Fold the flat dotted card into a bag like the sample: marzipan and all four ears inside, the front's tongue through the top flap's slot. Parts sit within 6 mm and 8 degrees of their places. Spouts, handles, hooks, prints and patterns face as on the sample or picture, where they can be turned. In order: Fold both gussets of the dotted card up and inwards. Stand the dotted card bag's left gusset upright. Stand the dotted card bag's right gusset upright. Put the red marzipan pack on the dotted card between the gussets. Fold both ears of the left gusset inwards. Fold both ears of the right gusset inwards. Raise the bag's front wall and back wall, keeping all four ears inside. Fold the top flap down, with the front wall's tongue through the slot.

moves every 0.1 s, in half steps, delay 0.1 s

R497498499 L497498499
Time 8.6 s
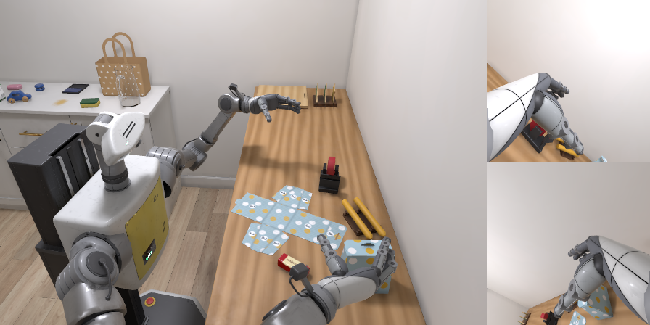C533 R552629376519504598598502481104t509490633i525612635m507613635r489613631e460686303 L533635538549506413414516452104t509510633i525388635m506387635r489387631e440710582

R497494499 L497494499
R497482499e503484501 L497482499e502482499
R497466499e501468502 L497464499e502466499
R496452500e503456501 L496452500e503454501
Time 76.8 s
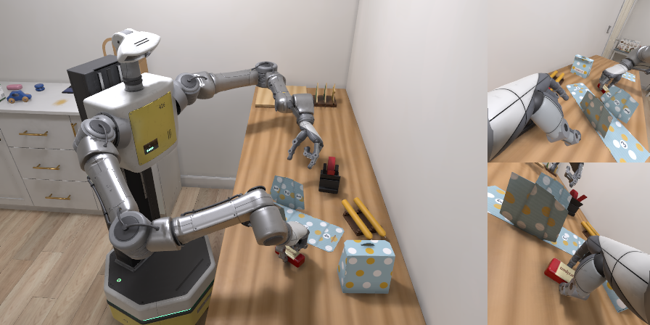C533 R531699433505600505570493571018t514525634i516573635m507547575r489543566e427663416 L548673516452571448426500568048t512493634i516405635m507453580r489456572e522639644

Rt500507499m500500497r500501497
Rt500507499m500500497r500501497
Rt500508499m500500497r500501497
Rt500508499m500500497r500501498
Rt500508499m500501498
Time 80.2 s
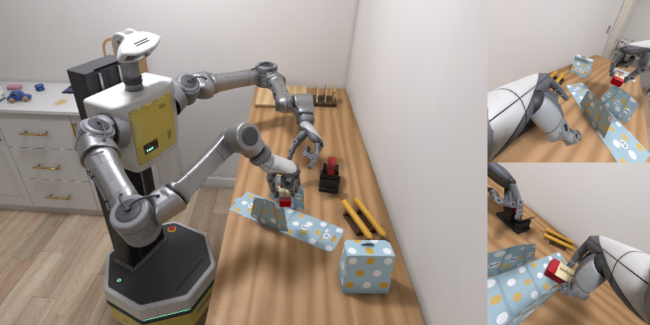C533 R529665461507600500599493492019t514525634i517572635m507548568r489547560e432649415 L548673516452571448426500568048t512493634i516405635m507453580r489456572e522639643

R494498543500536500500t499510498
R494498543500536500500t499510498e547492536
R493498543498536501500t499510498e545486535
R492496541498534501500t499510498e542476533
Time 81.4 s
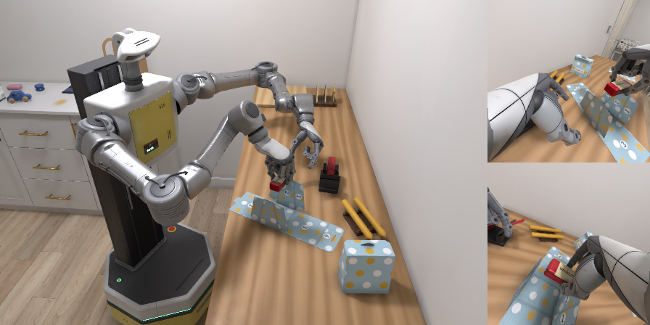C533 R527665478506600496584493446019t514525634i517572635m507548568r489547560e448643428 L548673516452571448426500568048t512493634i516405635m507453580r489456572e522639643

R496512500500504500500t499510498e496492495
R495530498500508500500t499510498e496490495
R494554496t499510498e491514493
R494576496500504500500t499510498e490540495
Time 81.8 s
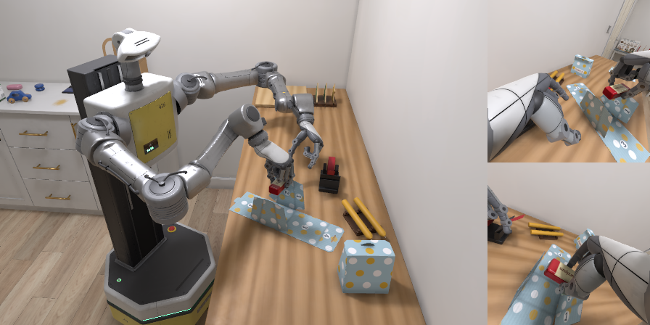C533 R527670478506600496582493443019t514525634i517572635m507548568r489547560e448642427 L548673516452571448426500568048t512493634i516405635m507453580r489456572e522639643

R497586497t499510498e491550499
R497586499t499510498e489552500
R496580501t499510498e490550502
R496570501t499510498e491546503
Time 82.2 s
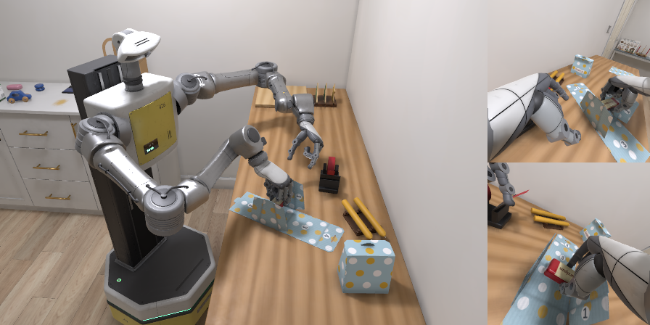C533 R526689477505600496581493442019t514525634i517572635m507548568r489547560e446651426 L548673516452571448426500568048t512493634i516405635m507453580r489456572e522639643

R498550501t499511498e492534503
R497530499t499511498e494520500
R497514499t498510498e498508501
R497506499t498510498
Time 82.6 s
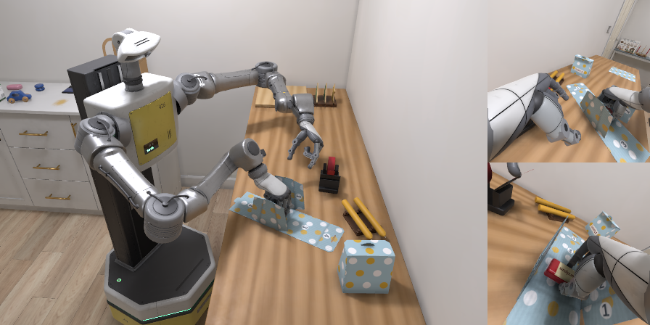C533 R526699477505600496581493442019t514525634i517572635m507548568r489547560e444658427 L548673516452571448426500568048t512493634i516405635m507453580r489456572e522639643

R497504499t498510498
Rt498510498
Rt498510498
Rt498510498
R497498499t498510498
Rt498510498
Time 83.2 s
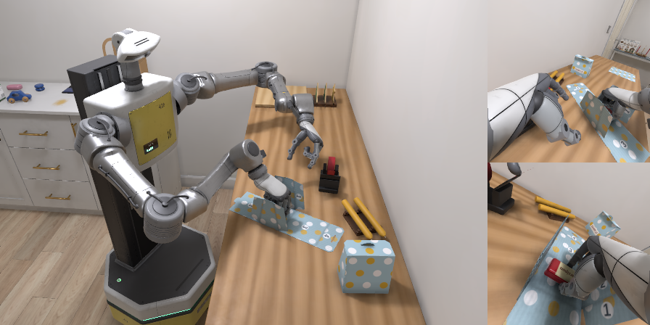C533 R526699477505600496581493442019t514525634i517572635m507548568r489547560e444659427 L548673516452571448426500568048t512493634i516405635m507453580r489456572e522639643

Rt498510498
Rt498510498
R497498499t498510498
Rt498510498
Rt498510498
Rt498510498
Rt498510498i501491498
Rt499505499i500496499
Rt500499500i501500500
Ri500501500
hold
Rt500499500i500501500
Rt500499500i500501500
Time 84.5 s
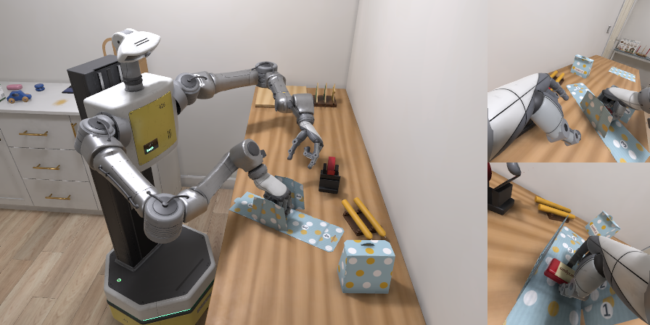C533 R526699477505600496581493442022t514523634i517574635m507548568r489547560e444658427 L548673516452571448426500568048t512493634i516405635m507453580r489456572e522639643

Rt499495500i500506500m500500501r500499501
Rt499492500i500509500m500499506r500498505
Ri500510500m500498508r500499506
Rt499497500i499506500m499499508r500499506
Rm499500506r500499505
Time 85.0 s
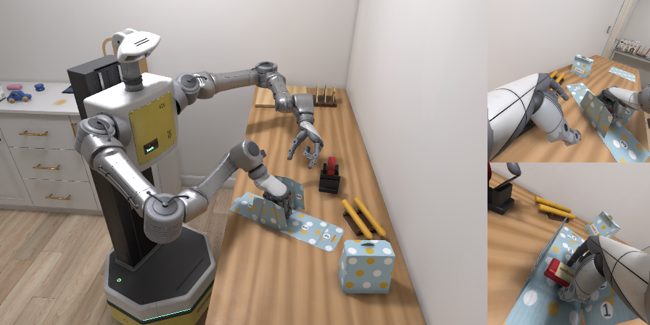C533 R526699477505600496581493442034t513516634i517585636m507546576r489545567e444659427 L548673516452571448426500568048t512493634i516405635m507453580r489456572e522639643

Rr500499504
Rr500499503
Rm500500501
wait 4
R497494499
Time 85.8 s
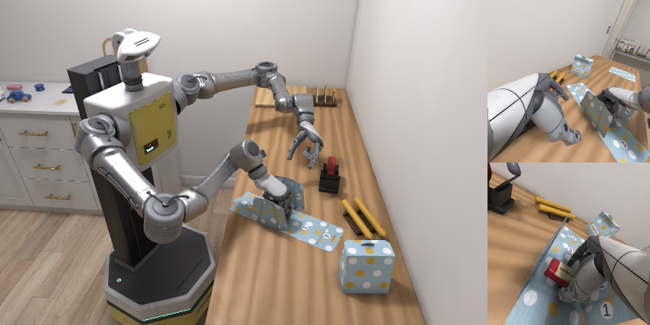C533 R526699477505600496581493442034t513516634i516586636m506547580r489543571e444659427 L548673516452571448426500568048t512493634i516405635m507453580r489456572e522639643

R497486499t500499500i500501500
R497470499t500498500i500502500
R496452500t500499500i500501500
R496444501t499497500i500504500
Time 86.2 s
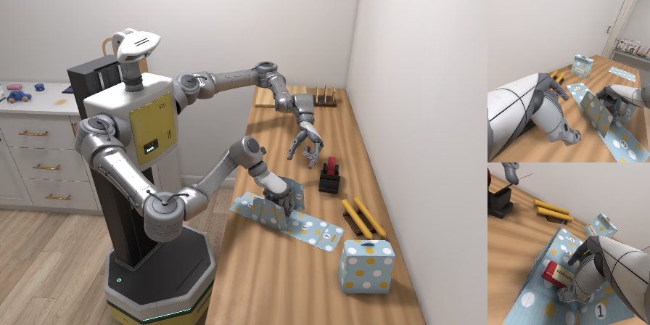C533 R526693477505600496581493442036t513514634i516587636m506547580r489543571e445656427 L548673516452571448426500568048t512493634i516405635m507453580r489456572e522639643

R498444501t500499500i500501500
R498448501t499496500i500503500
R497448499t499495500i500505500e506466498
R497456499
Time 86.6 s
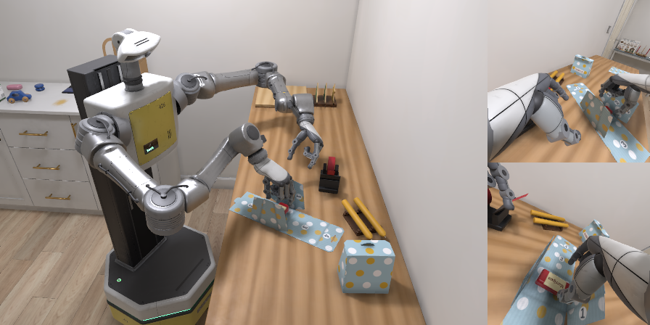C533 R526682477505600496581493442042t512511634i516591636m506547580r489543571e446649426 L548673516452571448426500568048t512493634i516405635m507453580r489456572e522639643

R498468501
R497482499
R497492499
hold
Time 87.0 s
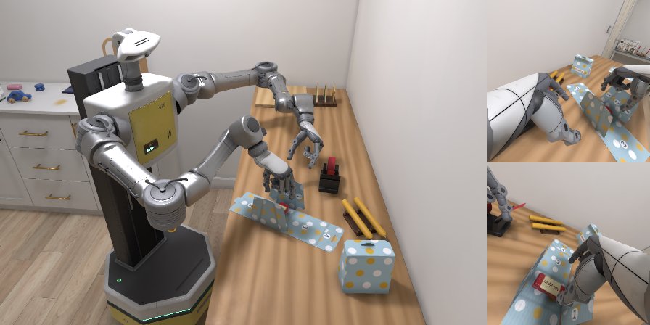C533 R526677477505600496581493442046t512508634i516594636m506547580r489543571e447646426 L548673516452571448426500568048t512493634i516405635m507453580r489456572e522639643

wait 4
R497498497
hold
hold
hold
Lt500501500i500499500
Lt499505501i500494501
Lt498511501i500488501
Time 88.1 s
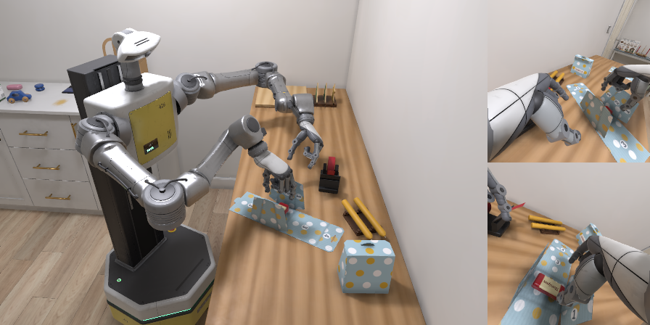C533 R526677477505600496581493442046t512508634i516594636m506547580r489543571e446646426 L548673516452571448426500568049t511493634i516404635m507453580r489456572e522639643

Lt498514499i500486499
Lt498511498i500491498
hold
hold
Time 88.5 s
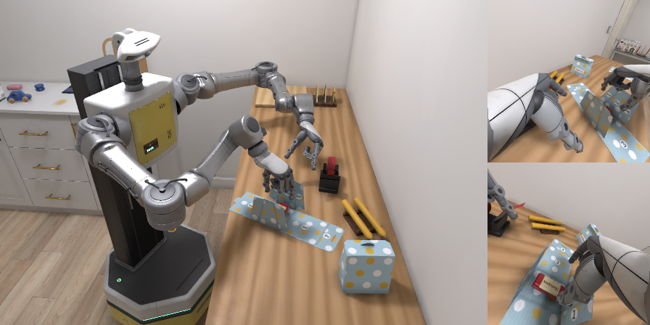C533 R526677477505600496581493442046t512508634i516594636m506547580r489543571e446646426 L548673516452571448426500568071t509508633i516390635m507453580r489456572e522639643

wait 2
R503498501503500497500 L494500496
R507500502505500496500t499497500i500503500 L492502490498498501500t500497501i500501500
R513500501509498497500 L489504481497496503500
R522500502511496496500t499497500i500503500 L485506476495494504500t500496501
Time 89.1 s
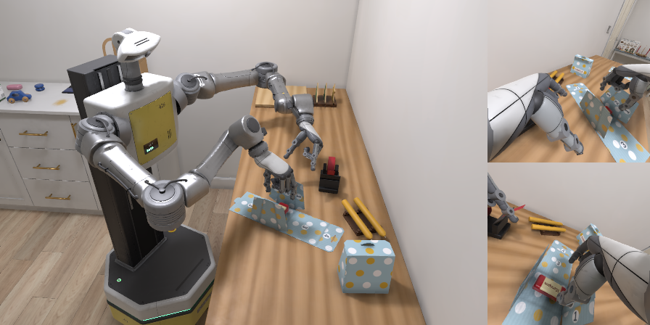C533 R528678477507600498581493442048t511507634i516595636m506547580r489543571e446648426 L547674515453570447426500567069t509509633i516393636m507453580r489456572e523640642

R524502502513498495500t499496500i500503500 L484508474493492505500i500496499
R525502504512498493500i500503500 L484508474493492505500t500494501i500499500m500500499r500500499
R525500504512498493500t499496499i500504500 L484508474495494504500t500500499i500496499m500500501r500500499
R525500504512498493500t499497499i500504500 L482508475495494504500t500498499i500501499m500500501r500501500
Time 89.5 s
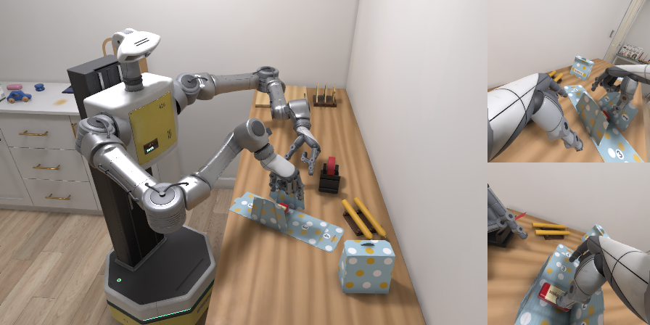C533 R533678478510599507582496443054t511503634i516599636m506547580r489543571e446650427 L545675510453567442423500563065t510505634i516393636m507453580r489456571e523644641

R523502504513496495500t499496500i500504500 L484508474495492504500t500498499r500500501
R524502502515496494500t500498500 L484508474494492502500t501495500i500504500
R524502502514498493500t499496500i500504500 L484508474492494503500t501495500i500505500
R525502504512498493500 L484508474493494505500t500496501i500504501m500500499r500500499
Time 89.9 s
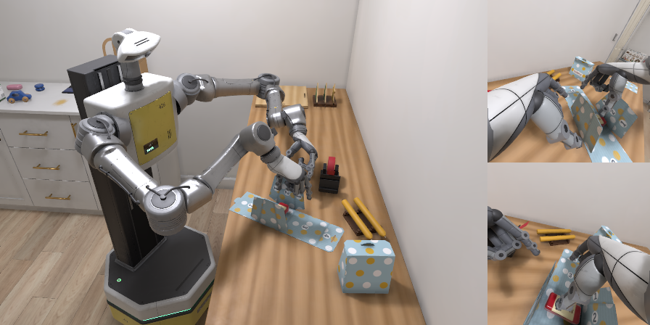C533 R540679480513597518583499445061t510498634i516604636m506547580r489543571e446653428 L542677503455563437419501559059t510500634i516396635m507453581r489457572e524654637

R524502508511498494500t499496500i500503500 L483508472493494505500t500491501i500508501m500500498r500500498
R521502509509498495500 L484508474495494504500t501496500i500501500m500500499r500500499
R514502508505500496500 L487506481497494503500i500501499m500500501r500500501
R505500507 L489502487496496501500i500500499r500500501
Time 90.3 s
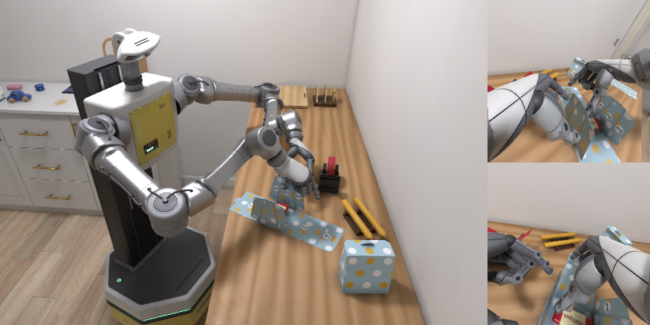C533 R545679482516595525584500446068t509494634i516608635m506547580r489543571e447655429 L539679498455559433417500556049t511493634i516403636m507453579r489457570e524661633

R500500504502500499500e503496501 L488500485t500499500i500499500
L487500481t500493500i500506500m500500499r500500499
L486500480t500501500i500502500m500500499r500500501
R497500497 L484500480m500501500r500500501
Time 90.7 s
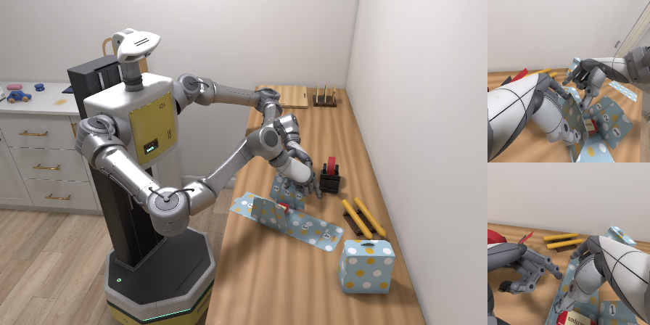C533 R546680483517595526584500446068t509494634i516608635m506547580r489543571e448655429 L537680495456557431416501554047t512492634i516403636m507453580r489457571e523666630

L485500482m500500501
L486502484t500499500i500501500
R499500503t500501500 L488502485t500496500i500504500r500500499
R499500503 L488502485t500490500i501510500m500500497r500500497
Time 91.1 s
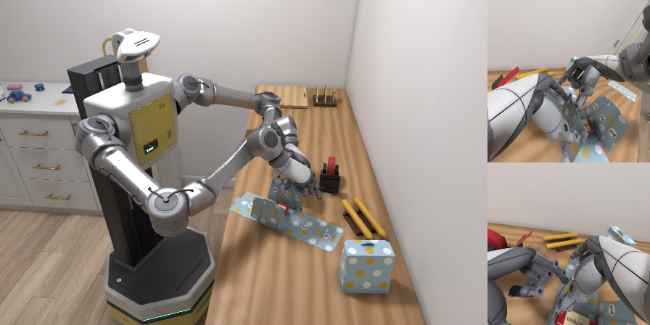C533 R546680482517595526584500446068t509493634i516608635m506547580r489543571e447655429 L535680491456557431416501554049t511494634i516404635m507453580r489457572e524668627

L489502487t501484500i502515500
R499500503 L490504489t500488500i501510500m500500496r500500497
R499502503t500502500 L490504491t500492500m500500497r500500497
L493502492t500493499i500505499m500500497r500500497
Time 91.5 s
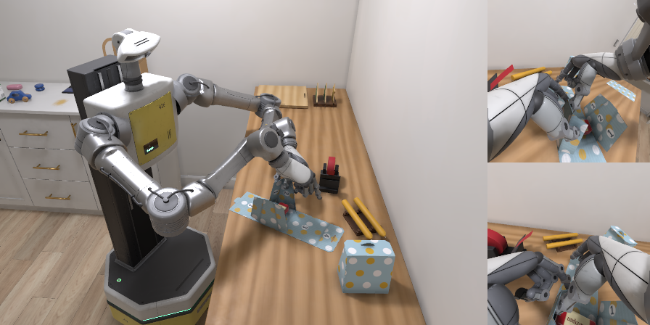C533 R546680482516595526584500446068t509493634i516608635m506547580r489543571e447655429 L533681489456557431416501554035t513485634i517414636m507453577r489457569e524670624

L493502494t499494499i500505499m500500497r500499498
R498502501 L493502494t499493499i500506500r500499498
L494502496t499492499i500508500m500500498r500499498
L497502497t500490499i501509499r500499498
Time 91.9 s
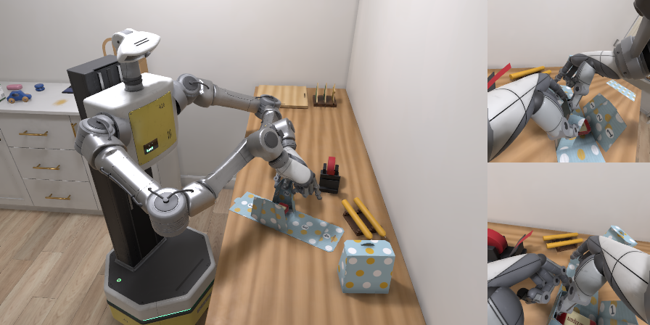C533 R546681482516595527584500446068t509493633i516608635m506547580r489543571e447655429 L533681488456557431416501554029t513481634i516418635m507453573r489456565e524671623

Rt500502501 L497502497t499488499i501510499m500499498r500499498
R498502501 L497502497t499487498i501510498m500499498r500499498
R498502501t500502501 L497502499t499487498i501510499m500499497r500499498
L496502500t499489498i501509498
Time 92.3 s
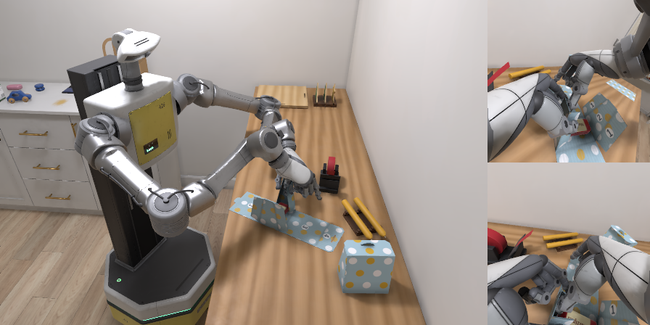C533 R546681482516595526584500446068t509494634i516608635m506547580r489543571e447656429 L533682487456557431416501554018t515473633i517426634m507452571r489454563e524672623

R498500501 Lt497497500i500503500m500500498r500499498
L497502499t497501500i500501500m500501500r500500499
Lt497502500i500500501m500501502r500501502
R497500499 Lt497500500i500501500m500500503
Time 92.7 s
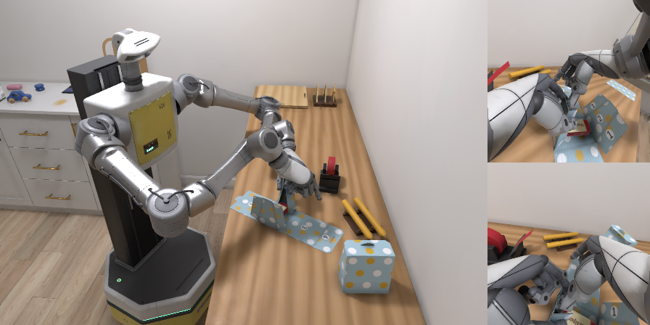C533 R546681483517595526584500446068t509494634i516608635m506547580r489543571e447656429 L533682487456557431416501554014t515470633i517428634m507452569r489453561e524672623

Rt500502500 L498500501t498499500m500500503r500501503
R497500499 Lt498499500m500500503r500501503
L496500501t499500500i500501500m500501503r500501503
Lt499500500m500500503r500501503
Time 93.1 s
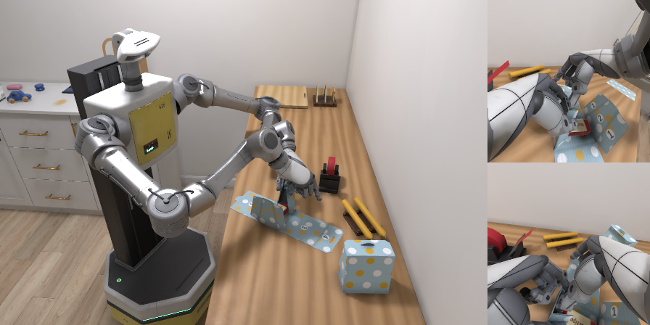C533 R546681482517595526584500446066t510495634i516608635m506547580r489543571e447656429 L533683487456557431416501554016t515472634i517426635m507452572r489455564e523672623

L497500499t499500500i499500500m500500503
Rt500499500 Lt499500500r500500502
Lt499500500m500500502r500500502
Lt499499500
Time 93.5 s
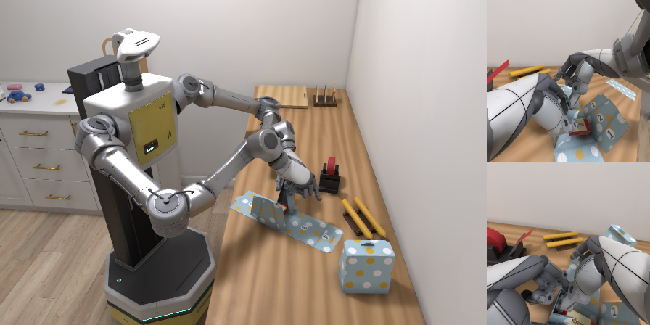C533 R546682482517595526584500446066t509495634i516608635m506547580r489543571e447656429 L532683487456557431416501554018t515473634i517425635m507453576r489456567e523673623

Lt499499500m500500502
hold
Lr500500501
Lt500499500i500501500
Lt500499500i500501500m500500499r500500499
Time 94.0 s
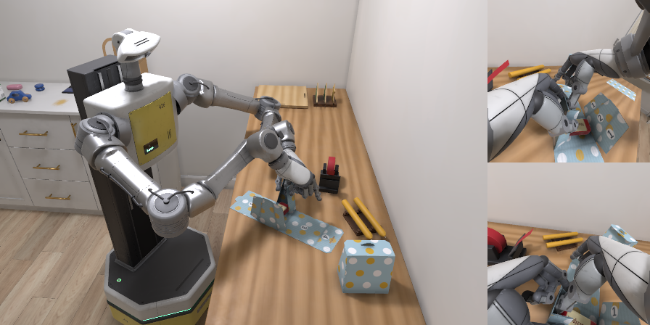C533 R546682482517595526584500446067t509494634i516608635m506547580r489543571e447656429 L532683487456557431416501554018t515474634i516425635m507453578r489456569e523673623

Lt500501500i500499500r500500499
hold
Lt500501500i500499500
Lt500501500i500499500
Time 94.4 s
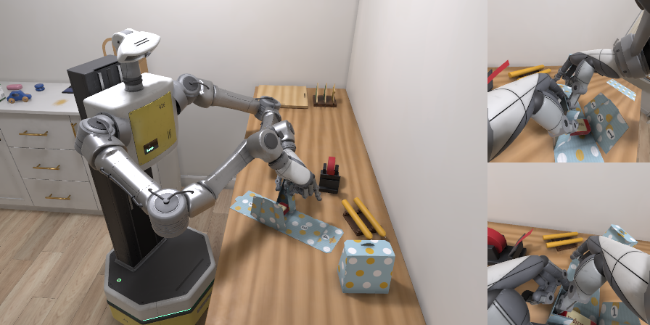C533 R546682482517595526584500446067t509494634i516608635m506547580r489543571e447656429 L532683487456557431416501554021t514475634i516423635m507453577r489456569e523673623

Lt499505500i500496500
Lt499509500i500491500m500500502r500500501
Lt498513499i500487499r500500502
Lt498515499i500485499m500500502
